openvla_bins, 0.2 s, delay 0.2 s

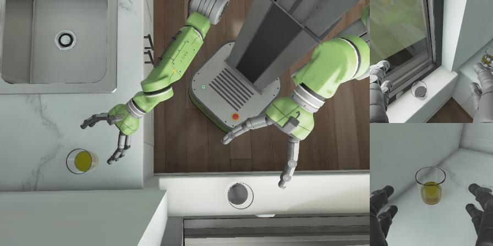R -256 57 901, -71 61 35, -62 -78 10, 118, tips 19 -67 147, 18 67 147, -18 67 147, -18 -67 147. L 155 75 642, -50 75 43, -77 -61 17, 126, tips 18 74 147, 18 -74 147, -18 -74 147, -18 74 147. Camera 1016, 1 -12 -99

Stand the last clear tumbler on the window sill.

115 139 139 128 128 128 211 128 128 128 128 125 128 128 125 128 128 132 128 128 128 128 128 128 128 255 128 128 128 128 128 128 128 128 128 128 128 128
